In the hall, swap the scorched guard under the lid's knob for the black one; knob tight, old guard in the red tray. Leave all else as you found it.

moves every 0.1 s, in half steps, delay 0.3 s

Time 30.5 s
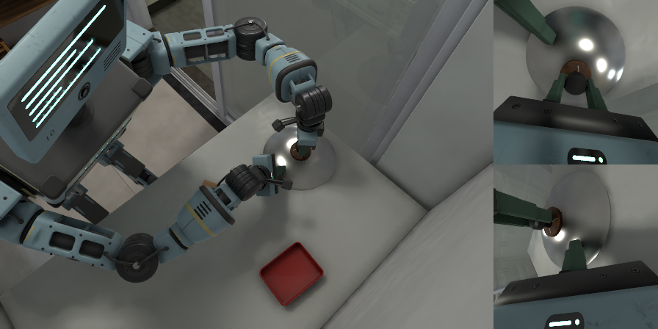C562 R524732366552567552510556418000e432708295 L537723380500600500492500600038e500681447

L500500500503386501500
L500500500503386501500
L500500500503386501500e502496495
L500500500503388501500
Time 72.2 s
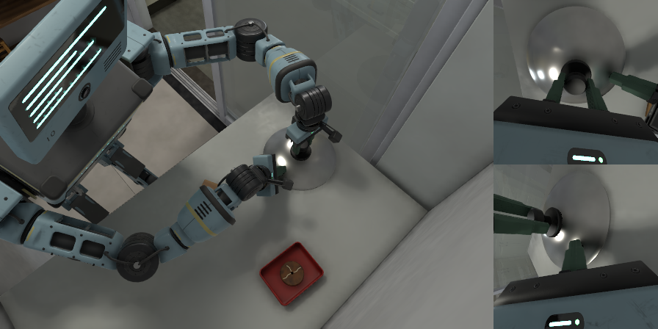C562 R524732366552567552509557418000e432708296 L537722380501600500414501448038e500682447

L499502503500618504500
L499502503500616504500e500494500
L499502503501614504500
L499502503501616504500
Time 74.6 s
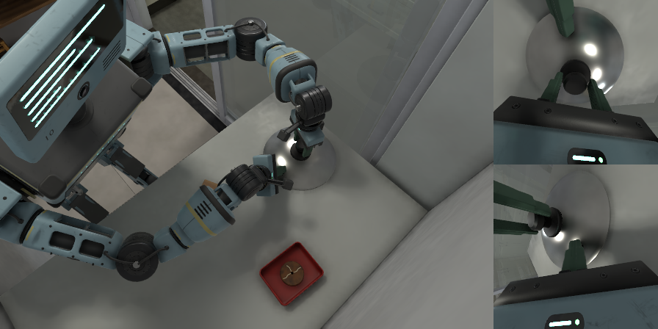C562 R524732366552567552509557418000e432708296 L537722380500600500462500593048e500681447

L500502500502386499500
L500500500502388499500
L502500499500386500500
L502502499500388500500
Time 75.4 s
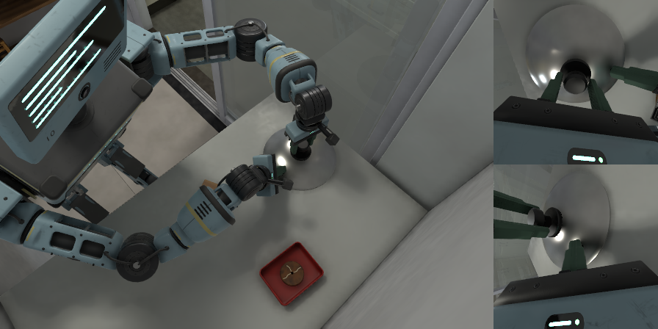C562 R524732366552567552509557418000e432708296 L537722380500600500413500450048e500682447

L502500499502384499500e500496500
L500500500502382499500
L502500499500380500500
L502504499500382500500
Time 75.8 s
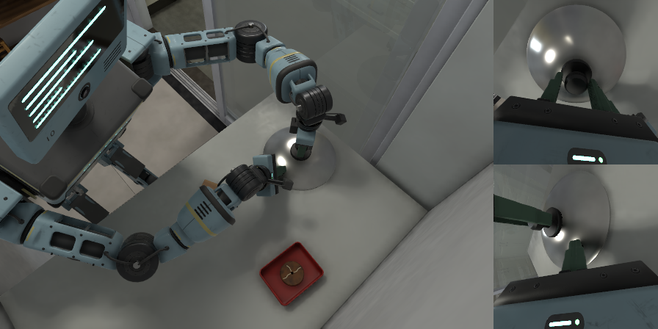C562 R524732366552567552509557418000e432708296 L537722380500600500491500400048e500683446

L503502501502384499500
L501502502502386499500
L502502499500384500500
L502502499500394500500
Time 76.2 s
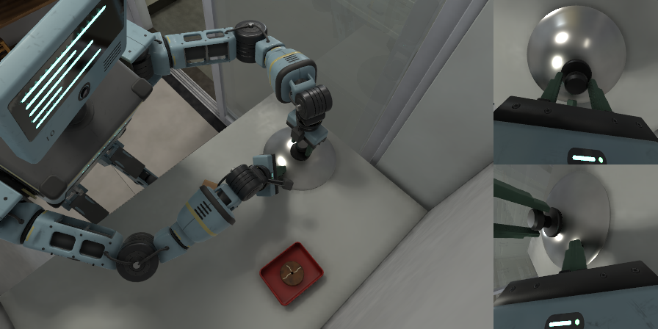C562 R524732366552567552509557418000e432708296 L537722380500600500571500430048e500683446

L502502499501436502500
L502502499501478502500
Le499494503
hold
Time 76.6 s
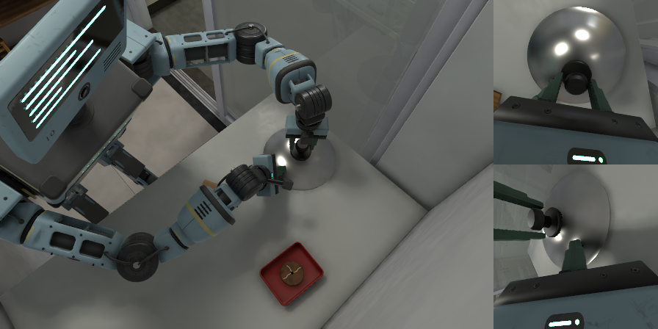C562 R524732366552567552509557418000e432708296 L537722380500600500600500502048e499685446

hold
hold
hold
hold
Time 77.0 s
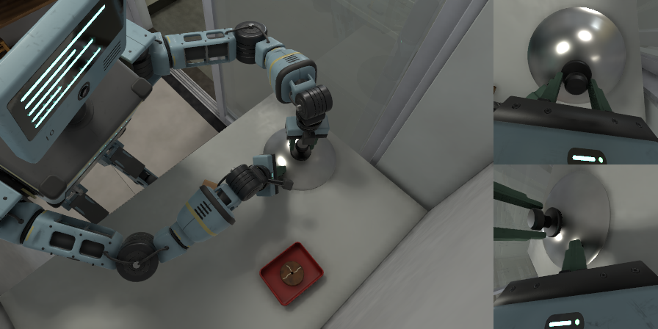C562 R524732366552567552509557418000e432708296 L537722380500600500600500506048e500684446

L503502501
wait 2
L502502499500504500480
L504502499500522500500
L504502499500544500500
L501502497500576500500
L501502497498604501500
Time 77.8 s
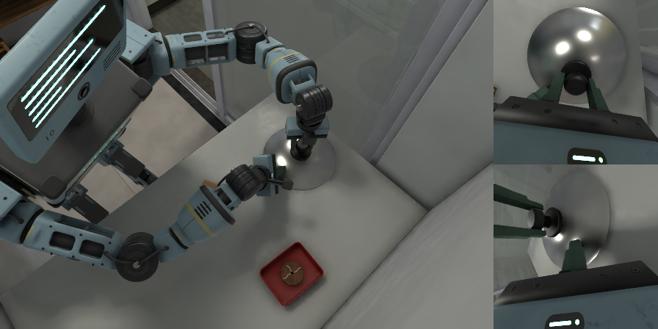C562 R524732366552567552509557418000e432708296 L537723381500600500600500504041e499684446

L501502497498618501500
L501502497498620501500
L501502497498620501500e501490502
L499502498498620501500
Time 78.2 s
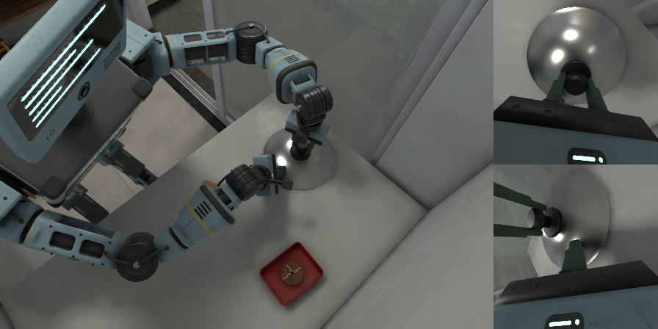C562 R524732366552567552509557418000e432708296 L538723381500600500588500453038e500684446

L500502500499620503500
L500502500499618503500
L500502500497618503500
L500502500499618503500
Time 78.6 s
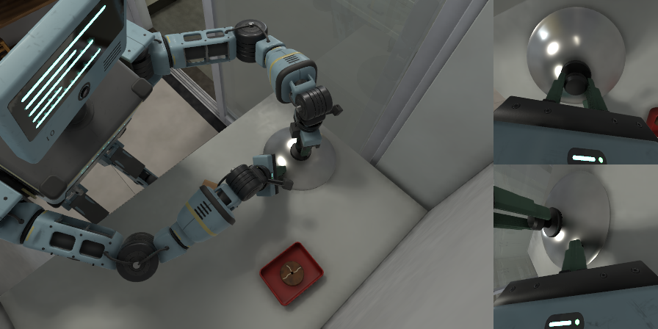C562 R524732366552567552509557418000e432708296 L538723380501600501506501400038e500682446

L500502500499620503500
L501502502497618503500
L501502502500620504500e499494503
L501502502500618504500
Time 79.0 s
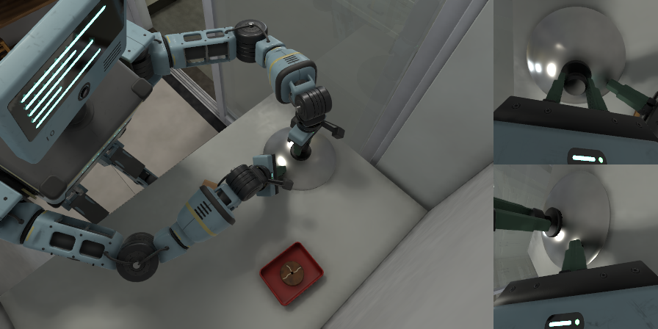C562 R524732366552567552509557418000e432708296 L538723380501600501427501432038e500682446

L501502502500616504500
L501502502500614504500
L501502504500614504500
L503502503501618504500
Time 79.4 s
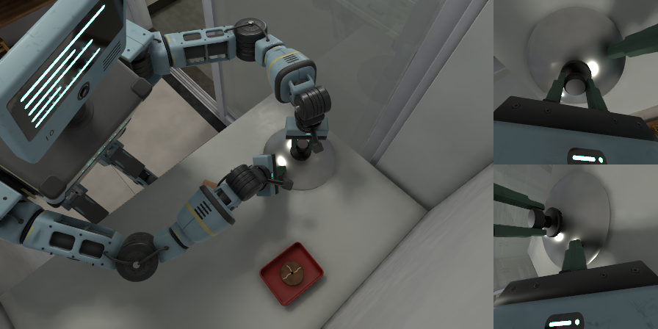C562 R524732366552567552509557418000e432708296 L537723380502600500401502514038e500682447

L503502503501618504500e501492497
L503502501501618504500
L503502501501618502500
L503502501501618502500
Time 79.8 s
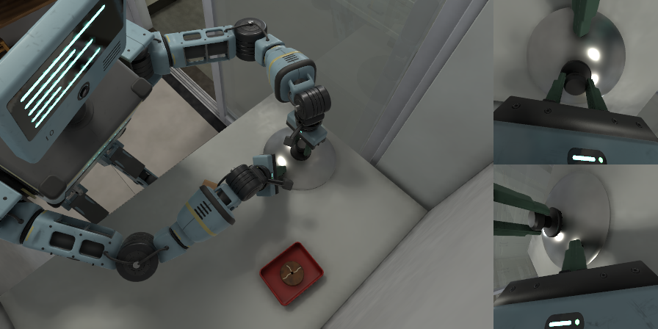C562 R524732366552567552509557418000e432708296 L537723380501600499448501585038e499682447

L503502501503616501500
L504502500501612502500
L504502500501576502500
hold
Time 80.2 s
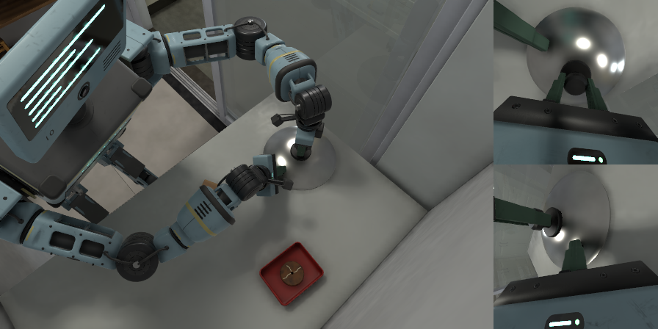C562 R524732366552567552509557418000e432708296 L537723380501600499533501594038e499681447

hold
L502502499502500499500
hold
hold
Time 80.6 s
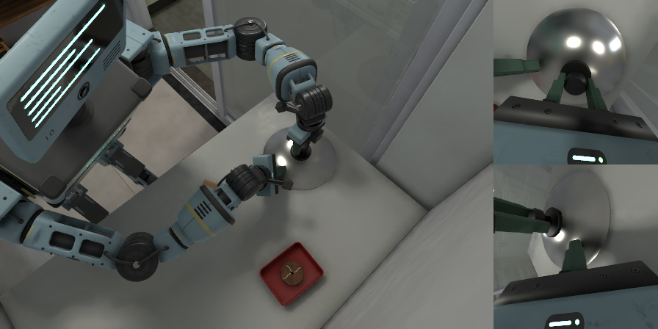C562 R524732366553567552509557418000e432708296 L537723380500600500571500571038e499681447

L504502499502478499510
L504502499502452499500
L502502499502424499500e500496500
L502502499502400499500
L503500501502390499500
L503502501500386500500
